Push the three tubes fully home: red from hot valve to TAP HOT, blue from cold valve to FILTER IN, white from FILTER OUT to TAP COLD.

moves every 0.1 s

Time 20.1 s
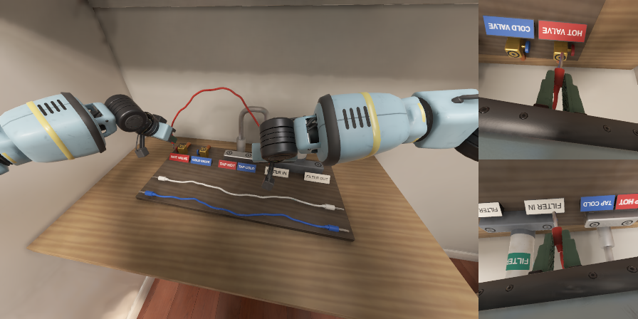C541 R524588349513578562401510510014e588524296 L434588378512578562405491530013e387540279 E497541

R457501531507506505500 L502499515505495493500
R458502532506504504500e453511511 L501502514504495494500
R459503533505503503500e454509507 L500503513503496495500
R460503533504502502500 L500503512502497497500
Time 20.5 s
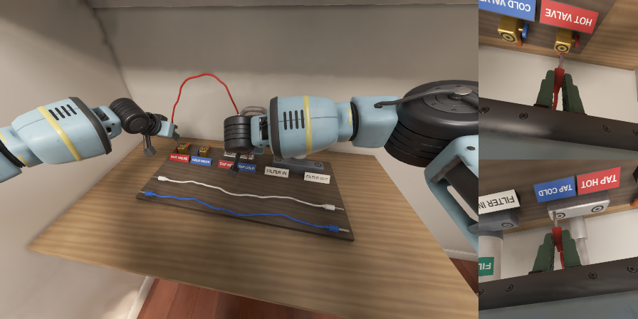C541 R506589363514573567402502518014e568529301 L435588384514572568402498522013e389542280 E497541

R461504532503501501500 L500504511502498498500
R464504531502501501500 L500503511
R471504526 L500503509
R478502520 L501503507
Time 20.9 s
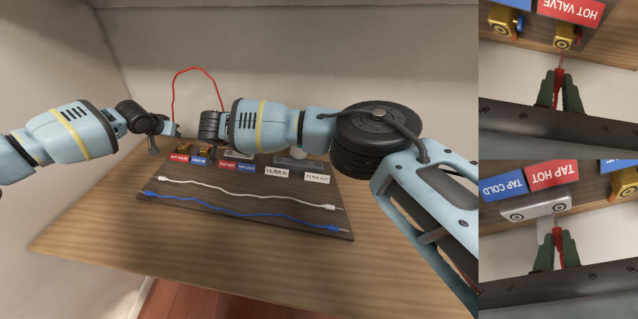C541 R490591376514571569402500520014e548537300 L435590389514571569402500520013e392544282 E497541

R489501511
hold
hold
hold
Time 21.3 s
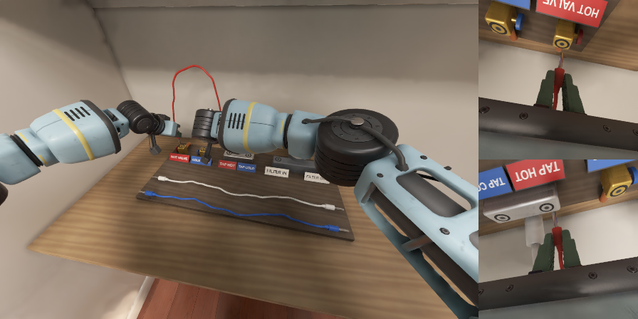C541 R487591379514571569402500520014e544539300 L435590390514571569402500520013e393545283 E497541

hold
hold
hold
hold
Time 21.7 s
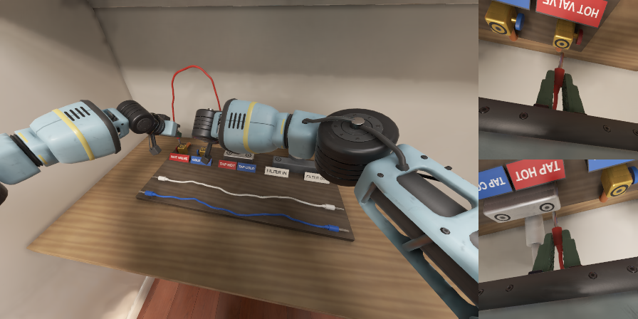C541 R487591379514571569402500520014e544539300 L435590390514571569402500520013e393545283 E497541

R505500501 L501502500
R510500501 L503504501
R508502500 L503505501
R503504500 L501505500
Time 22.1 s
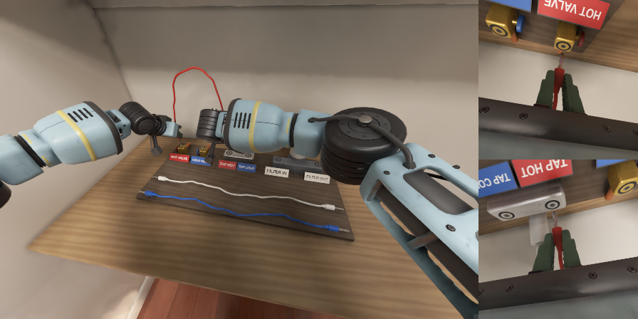C541 R490591379514571569402500520014e547538300 L436592390514571569402500520013e393545283 E497541

R499507500e498500499 L499507500
R499509500 L499508500
R500509500 L501509500
R501509500 L501509500
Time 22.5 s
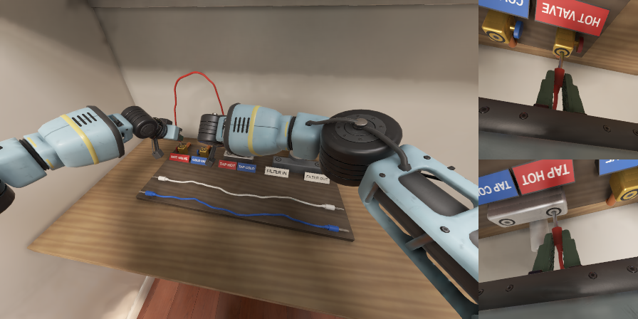C541 R490595379514571569402500520014e546540300 L436595390514571569402500520014e394547284 E497541

R500505500 L500507500
hold
hold
hold
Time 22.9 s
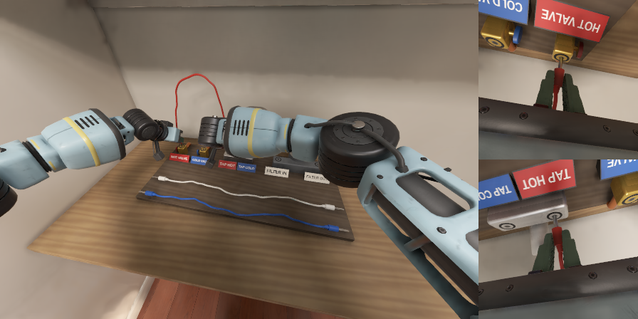C541 R490596379514571569402500520014e546540300 L436597390514571569402500520014e394548284 E497541

hold
R500508500 L500507500
R500516500 L500515500e501504501
R500523500 L500524501500499499500
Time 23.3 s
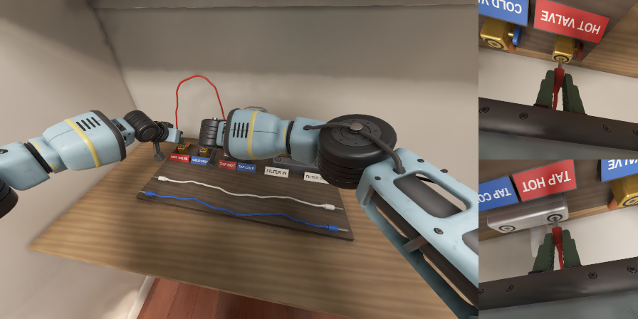C541 R490597379514570570402500520014e546542301 L436598390514570570402499520014e394548284 E497541

R500530501 L500531501
R500532500 L500532501498500500500
R500537501 L500538502
R500534501 L500538501
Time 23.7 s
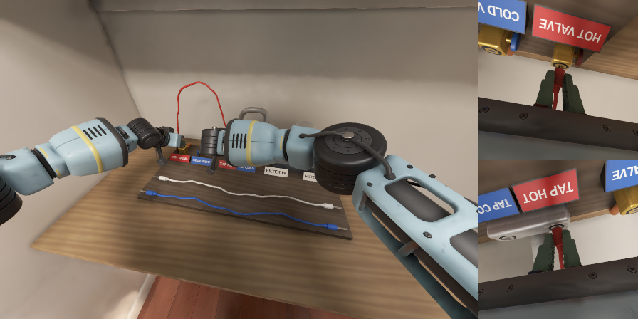C541 R490602381514567573402499520014e545546302 L435602392514567573402500520014e394551286 E497541

R500526501 L500529501
R499505506499500500500 L499505506499500500500
hold
hold
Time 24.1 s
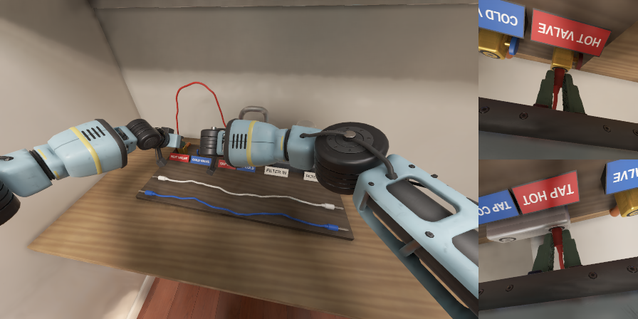C541 R490601379514567573402499520014e545545301 L435601390515568572402500520014e393551284 E497541

hold
hold
R500503506497500501500 L499503505498500501500
R500501506495499501500 L499502506496500501500
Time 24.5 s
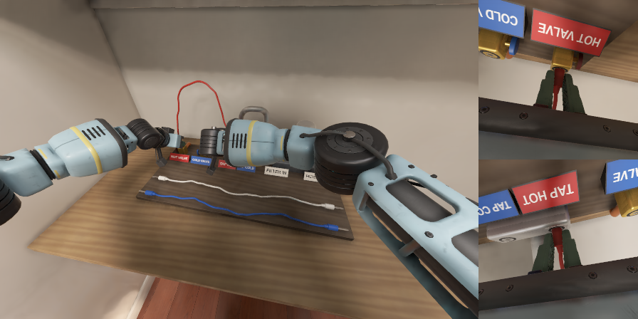C541 R490601379514568572402500520014e545545301 L435602390515568571402500520014e393551284 E497541

R500501506496499501500 L499502505496500501500
hold
hold
hold
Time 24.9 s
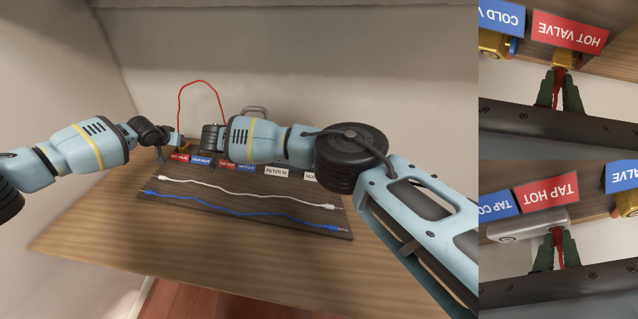C541 R490601380514570570402500520014e545545301 L436602391515570570402500520014e395550284 E497541

R500500504499500500526 L499502502499500501526
hold
hold
hold
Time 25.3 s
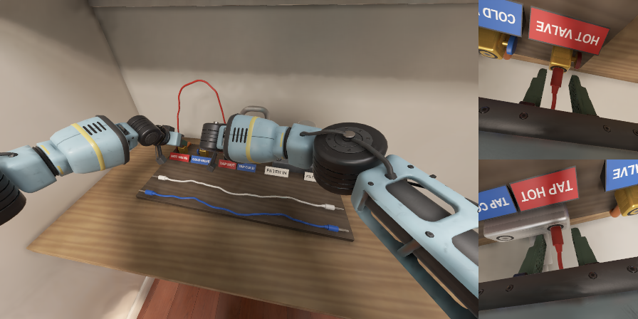C541 R490601380514571569402500520040e545545300 L435602391514571569402500520040e395550284 E497541

R500500498 L500500498
R500498488498499499500 L498497488499501501500
R501495476497497498500 L495495477498503503500
R505494471493494495500e519483503 L493494473495506507500e484486489
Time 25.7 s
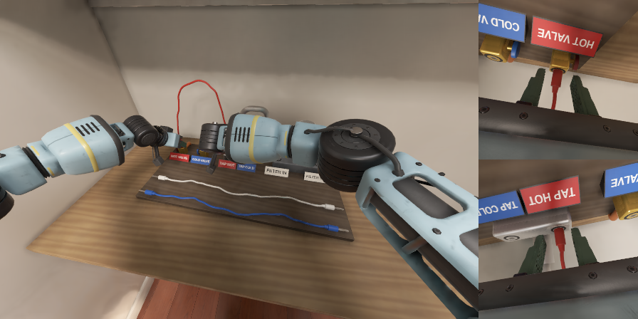C541 R490600375513572568402502518040e548543301 L434601386514572568403498522040e391549281 E497541

R509495471489491493500 L495496474493509511500
R513497472487489492500 L495497475492510513500
R516499471486489491500 L495500475491511513500
R518498471487489491500 L494497476491511513500
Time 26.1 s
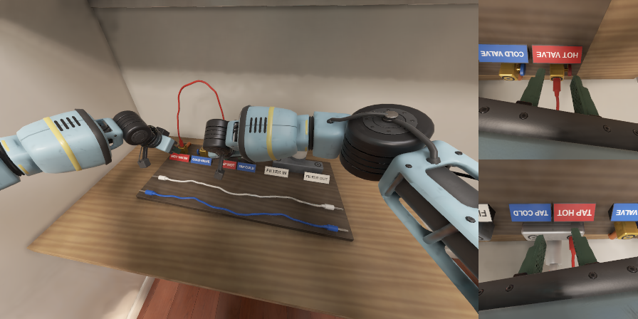C541 R495599363513581557401515501040e557537302 L432599375510581558408484537040e387543279 E497541

R521498470487489491500e521488500 L494498476491511513500
R525499470486490491500e522489499 L495499476491511513500
R527499470486490491500e523489498 L495499477491510513500
R529499471487489491500 L495499478491510513500
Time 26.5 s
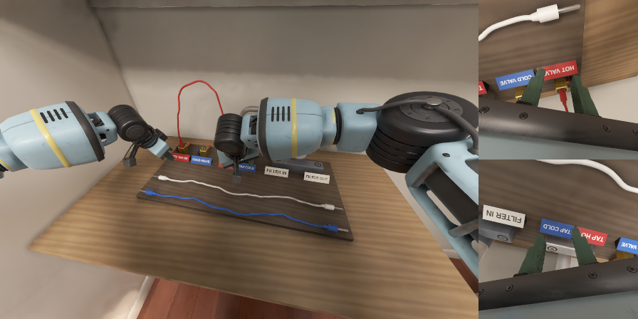C541 R505598350516589542405526481040e567532301 L430598365501589545420474554040e385539277 E497541

R531500470487489491500 L494500478491511513500
R532500471486489491500 L494499479491511513500e502488500
R533501471486489491500 L494500479492510513500
R534501472487490491500 L496501480492511513500
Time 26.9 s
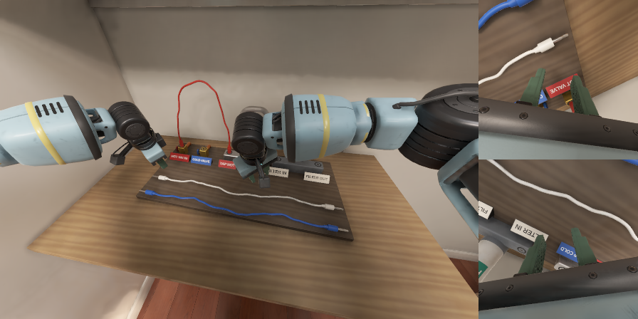C541 R519598337522594528414532460040e579529300 L428598355490593534436467570040e386534277 E497541

R535502473487490491500 L495502481491511513500
R535502473486489491500 L495501482491511513500
R535502474486489491500e521496493 L495501482491510513500
R535502475487490491500e518495493 L496502483492510513500
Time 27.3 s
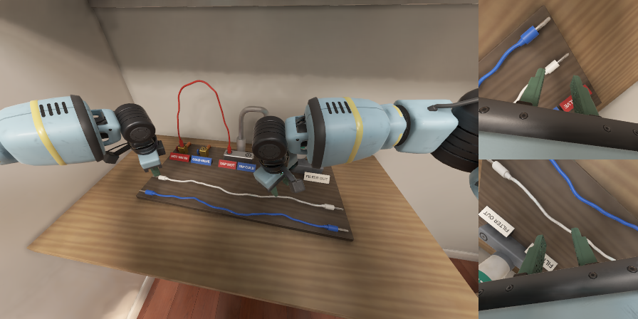C541 R534598325531594514427532440040e589528297 L425598347477594525455467583040e387532278 E497541

R534502476487490491500 L495502485492511513500
R533503478487489491500 L495503486491511513500
R532502480487489491500 L496503487491510513500
R531504481487490491500 L496504488491510513500
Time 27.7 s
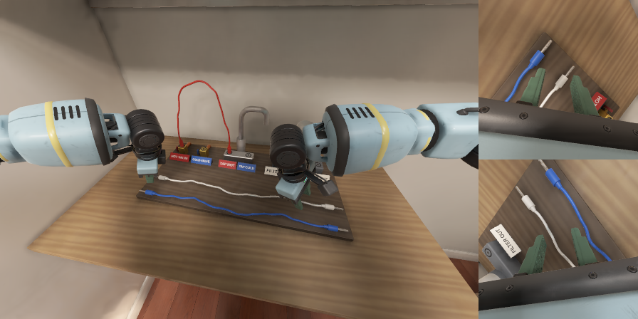C541 R548599315541591502442528424040e597528294 L424599341462591518476472593040e390530280 E497541

R529504482487490491500 L496504489492511513500e511493506
R527504484487489491500 L496504491492511513500e511495506
R525504486487489491500e505500497 L496504492492511513500e512497508
R523505488487489491500e499493499 L497505493491511513500e513500508
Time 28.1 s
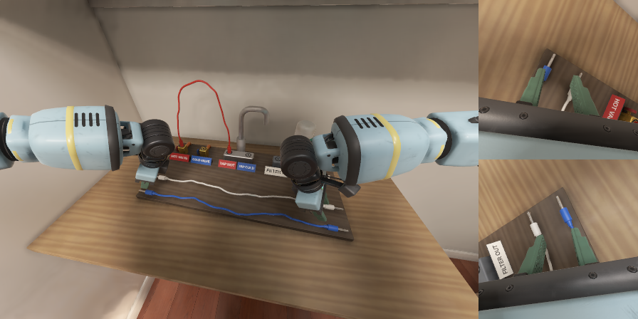C541 R560601308554584492459518411040e601529292 L422601336448584514497481598040e395528282 E497541

R520505490487490491500e494491501 L497505494491510513500
R516506492488490492500e493498503 L497506496492510513500
R513506495489490492500 L498506498493510512500
R509507497490492493500 L499507499494508509500
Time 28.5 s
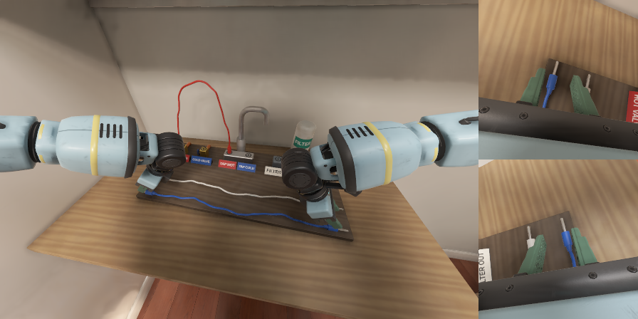C541 R568604304565575487475505403040e598528293 L421603335434574514514495599040e401529286 E497541

R506506499493494495500 L499506501495506507500
R503505499 L499505500
hold
R500500500500500500500 L500500500
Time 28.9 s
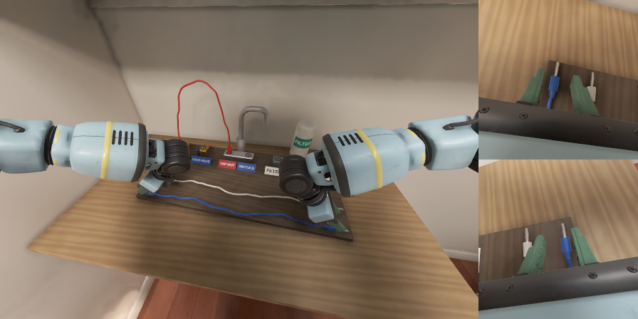C541 R570606304569571486480500402040e597529294 L420605335431571514520500598040e403530287 E497541

hold
R499501500500500500497 L500501500500500500497
R496507498500501500500 L501508499
R493514496500502500500 L502515498
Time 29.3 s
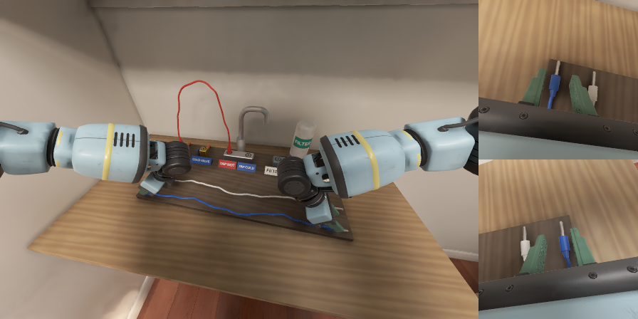C541 R568608304569571485479500402037e596530294 L421608334431571514520500598037e404531288 E497541

R494516497500502500500 L501518499
R497515498 L500516500
R499512499 L500512500500501500500
R500509499 L501508500
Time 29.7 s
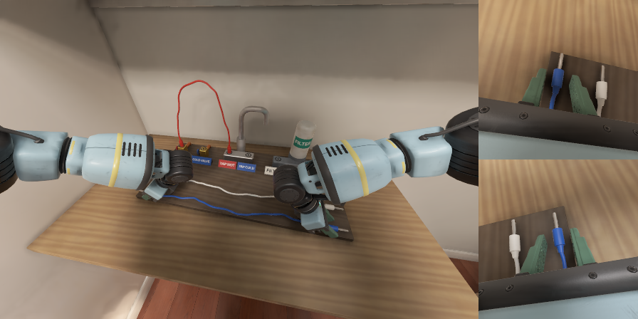C541 R567613303569571484478500402037e594535296 L421613334431571514521500598037e405535289 E497541

R500504500
hold
R500501501499500500463 L500503500500500499463
hold
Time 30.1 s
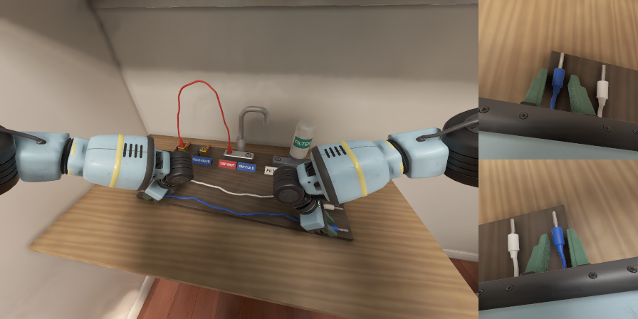C541 R567614303569571484478500402020e593535297 L421614334430570514521500598026e405535289 E497541

R500502500500500500500
hold
hold
hold
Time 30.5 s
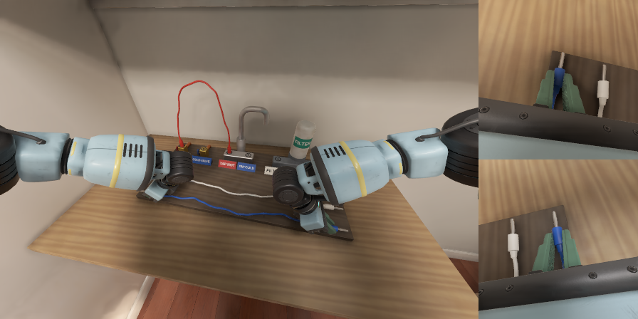C541 R567614303569570484478500402014e593535297 L421614334430570514520500598014e405535289 E497541

R500496500504504503500 L500498501503497496500
R500491500508507506500 L500492501506493491500
R500486501511509507500e517484490 L500486500508490488500
R499484501513510508500 L501483500508489487500
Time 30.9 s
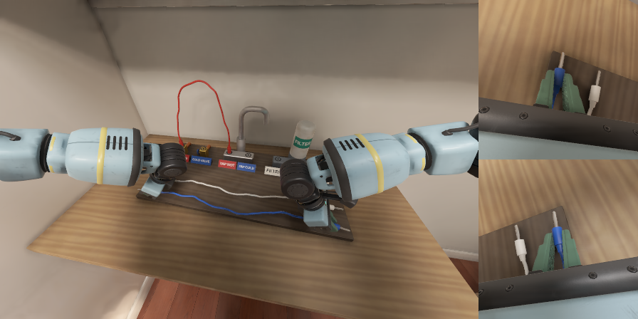C541 R567610303562578487467510406014e598532294 L421610334439578514509489599014e400534286 E497541

R499484503513511508500 L502483502508489487500
R499485504513511509500 L503486503508489487500
R498486506513511509500 L503487504508489487500e486493490
R497487507513511508500 L503486505509489487500
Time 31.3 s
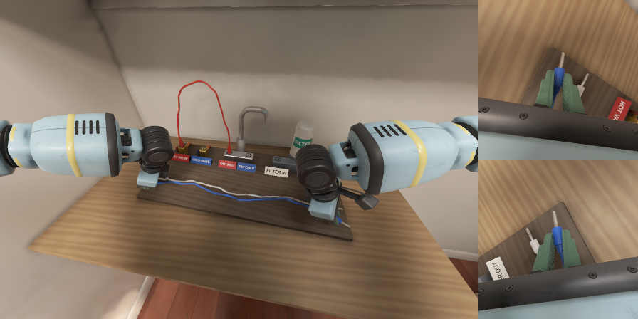C541 R566604305549587494450522416014e607527288 L422604336453587515489477597014e393531282 E497541

R497488508512511508500 L505487506509489487500
R497489509513511509500 L505489507508489487500
R498489511513511509500 L506489509508490487500
R497489512513510508500 L506489510508490487500
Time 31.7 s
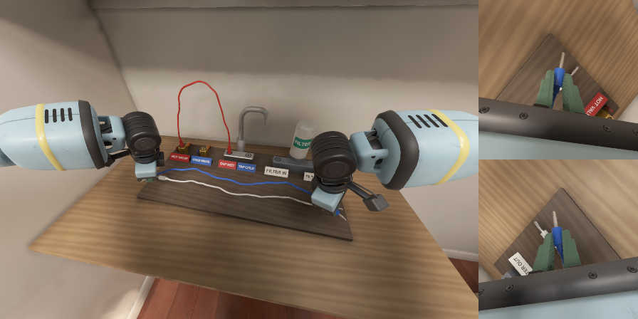C541 R565599309537593504434530431014e613525283 L425599339467592520469469590014e388530278 E497541

R496490513513510508500 L507490510509489487500
R495491514513511509500 L507491511509489486500
R496492516513511509500 L509492512508489486500
R496492517514511508500 L509492514508489487500e495501496
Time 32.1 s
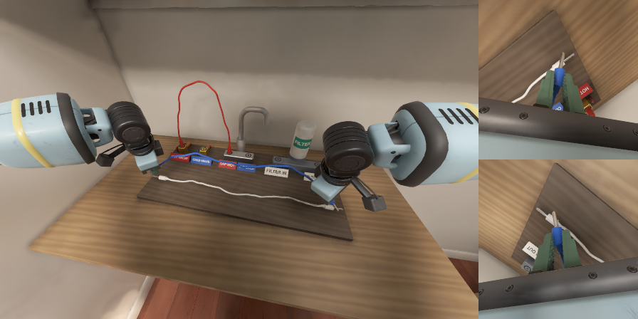C541 R563595316527595518420533449014e618525279 L428595344482594528448467578014e384531275 E497541

R495492518514511508500e505498495 L510492515509489487500e496500498
R494492519513510509500e502497496 L510492515509489487500
R493492521513510509500 L511493516509489487500
R493494522513511508500 L512494517508489487500
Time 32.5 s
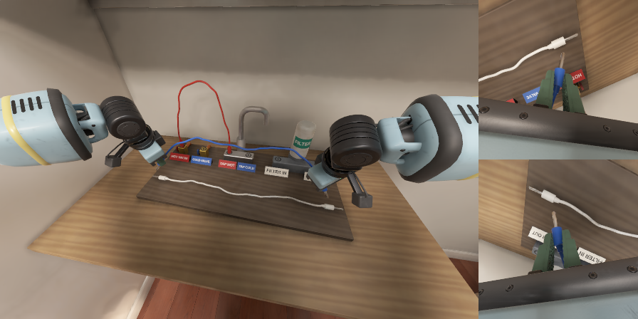C541 R560591325519592533410530469014e619524277 L433591351495592539429469564014e383532274 E497541

R493495523513511508500 L513494519508490487500
R492495525513511509500 L513494520509490486500
R491495527514511509500 L515495521509489486500
R490495528514510509500 L516495522509489487500
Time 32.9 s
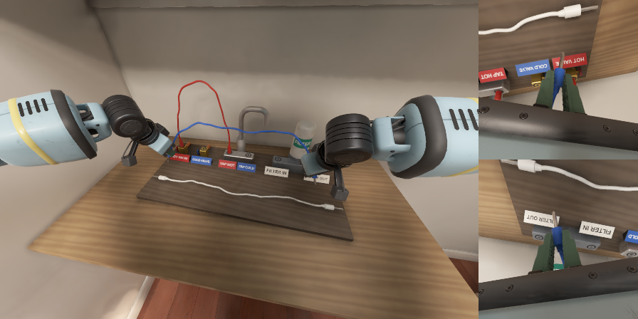C541 R557589336515587548403522491014e618526279 L439589360505586550415478547014e384535275 E497541

R488496531513510508500e490504510 L518497524509489487500
R487497534513511508500e486502513 L519497525509489487500e510506509
R484499537513511509500e482505516 L522499528508489487500e515506512
R480500541514510509500e478508518 L525499531508490487500e520508515
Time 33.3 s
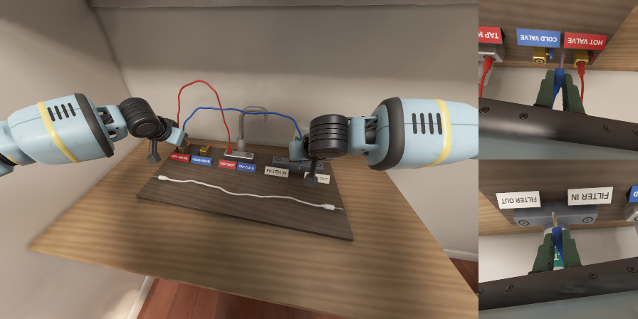C541 R551588351513578561401509510014e613528284 L448588372512578562405491530014e389538280 E497541

R477503543512509507500 L528504532507491488500
R475505542509507506500 L529505531507493491500
R477506534506504504500 L525506524504495495500
R481505524e476506513 L519505516502498497500
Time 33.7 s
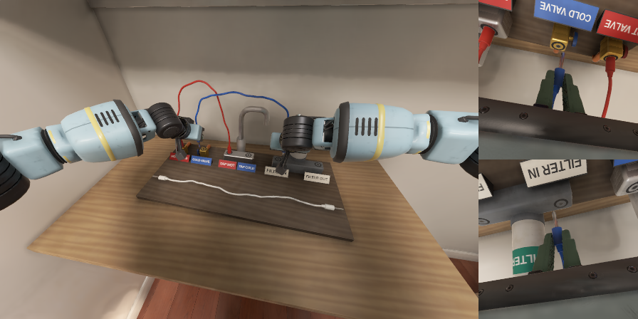C541 R541590367514571569402500520014e600533293 L459590383514571569402500520014e400543287 E497541

R489503512e485500507 L510503508
R496501503500500500500
hold
hold
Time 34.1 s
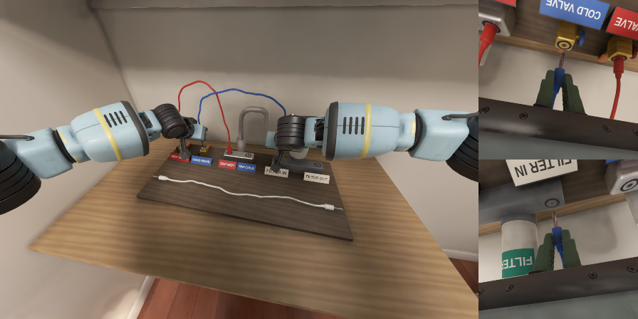C541 R539591369514571569402500520014e596533295 L460591385515571569402500520014e403544288 E497541

hold
hold
R500504500 L501503501
R500507500 L501507502
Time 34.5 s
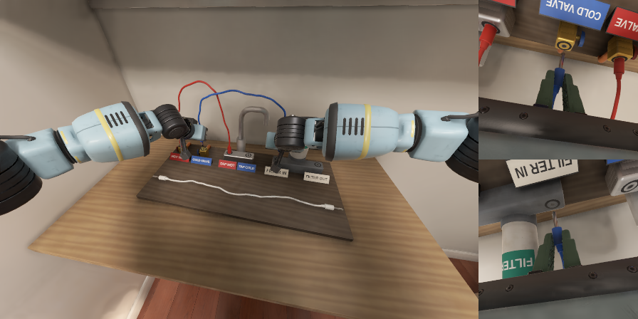C541 R539592369514571569402500520014e597533295 L460592385515571569402500521014e403544289 E497541

R501509500 L501509502
R500509500 L500509501
R500509500 L500509500
R500508500 L500509500
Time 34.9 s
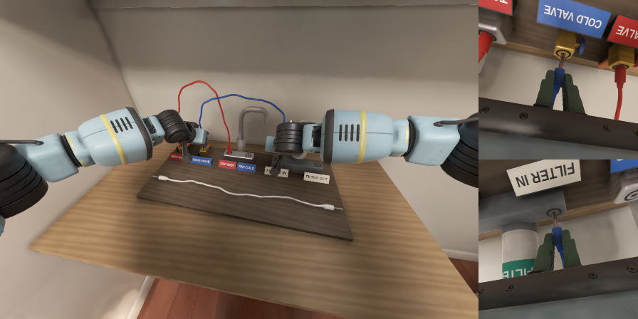C541 R539595369514571569402500520014e596536295 L461596385515571569402500520014e404547289 E497541

R500506500 L500506500
hold
hold
R500508500 L500507500
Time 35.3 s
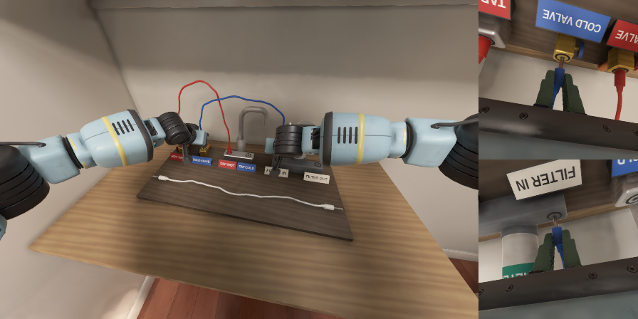C541 R539597369514571569402500520014e596537295 L460597385515571569402500520014e404547289 E497541

R500516500 L500515500e501505501
R501524500e497510502 L501523501e503508501
R501529501e497510502 L501529501
R501531501 L501531501
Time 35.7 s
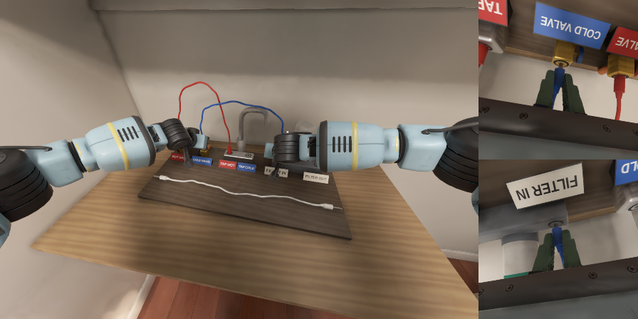C541 R539602371514569571402500520014e596539298 L460600387515568572402500520014e404549291 E497541

R500534501496500500500 L501535501
R500526502 L501531501
R501525502 L501525501
R501519502 L501519501
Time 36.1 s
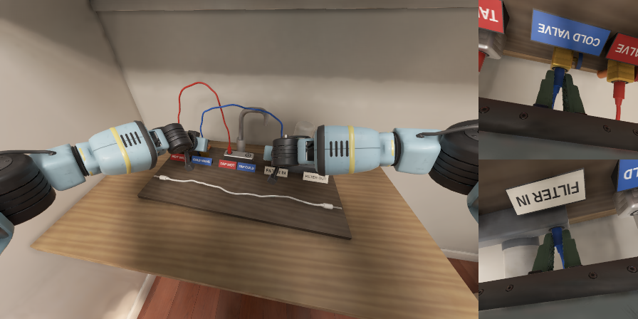C541 R539602371515567572402499520014e595541298 L460602387515567573402499520014e404551291 E497541

R501511502 L501511501
R501504502 L501504500
R501498502 L501498500
R501497501 L501496500
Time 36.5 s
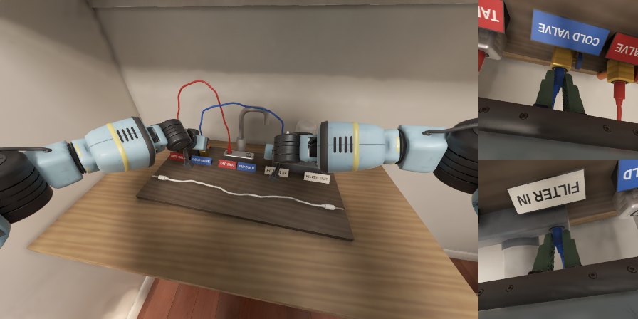C541 R539601368514571569402500520014e596539295 L460602385514571569402500521014e404550289 E497541

hold
hold
R500497501500500500526 L501496500501500500526
hold
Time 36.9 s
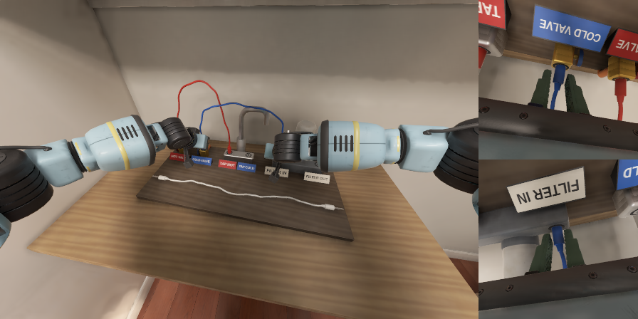C541 R539601369514570570402500520027e596539296 L461600386514570570402499521030e404549289 E497541

hold
hold
R500501501
hold
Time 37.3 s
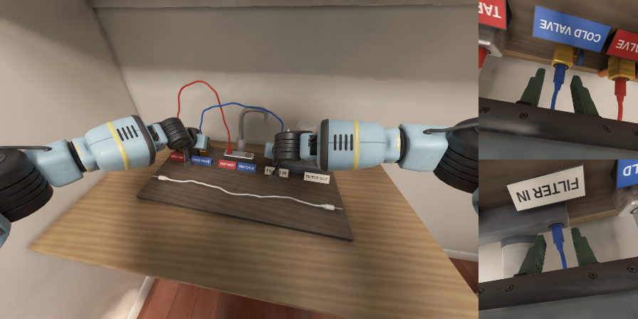C541 R539601369514571569402500520040e596539296 L461601385514570570402500521040e404549289 E497541

R500499493499499500500 L498500493499500501500
R498496481497498498500e505491497 L495496482498502502500
R498494474494495496500e506487496 L492494476496505505500e484486493
R500494474490492494500e505487496 L491495476493508510500
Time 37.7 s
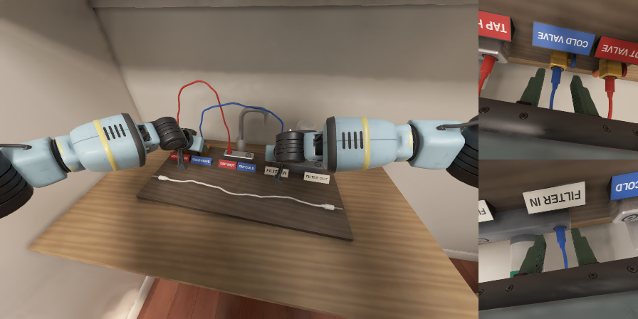C541 R538599361513574565401505514040e598536295 L458599378513574566403495525040e400546287 E497541

R503497476488490492500e507488495 L492497478492510513500
R505498478487489491500e504487496 L491498480491511513500
R506499478487490491500e504488496 L490499482491511513500
R507498478487490491500e504490496 L489498482491511513500
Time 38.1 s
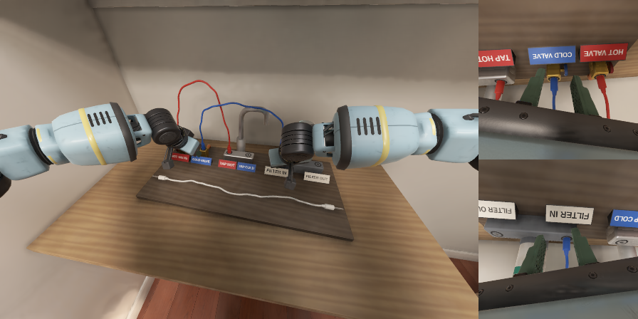C541 R540597351514584553402519496040e600530292 L454597369508584554411481543040e397540285 E497541

R509498479486489491500e505492496 L489498483492510513500
R510499480486489492500 L488499485492510513500
R511500480487490492500 L487500485491511513500
R512498481487490491500 L487498487491511513500
